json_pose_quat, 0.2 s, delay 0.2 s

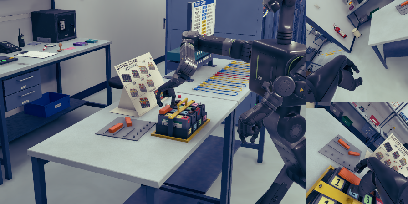R 436 -266 133, -3 -1 -100, 70 -71 -1, 41, tips 16 19 124, 23 74 125, 7 75 125, -10 39 64, -22 39 59. L 366 371 201, 0 0 -100, -99 17 0, 6, tips 16 -32 124, 16 -62 126, 6 -43 74, -10 -40 66, -22 -39 59. Base. Camera 1124 1567 792, -30 -90 -31, -95 32 0
{"right": {"position": [0.436, -0.266, 0.133], "rotation": [0.000, -0.926, -0.378, 0.015], "gripper": 0.041, "thumb": [0.016, 0.019, 0.124], "index": [0.023, 0.074, 0.125], "middle": [0.007, 0.075, 0.125], "ring": [-0.010, 0.039, 0.064], "little": [-0.022, 0.039, 0.059]}, "left": {"position": [0.366, 0.371, 0.201], "rotation": [0.002, 0.646, -0.763, 0.000], "gripper": 0.006, "thumb": [0.016, -0.032, 0.124], "index": [0.016, -0.062, 0.126], "middle": [0.006, -0.043, 0.074], "ring": [-0.010, -0.040, 0.066], "little": [-0.022, -0.039, 0.059]}, "base": [0.000, 0.000, 0.000]}

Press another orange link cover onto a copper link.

{"right": {"position": [0.477, -0.303, 0.160], "rotation": [-0.001, -0.891, -0.455, 0.010], "gripper": 0.040, "thumb": [0.015, 0.020, 0.124], "index": [0.024, 0.075, 0.125], "ring": [-0.010, 0.040, 0.065], "little": [-0.021, 0.039, 0.060]}, "left": {"position": [0.366, 0.372, 0.201], "thumb": [0.015, -0.032, 0.124], "little": [-0.021, -0.039, 0.059]}}
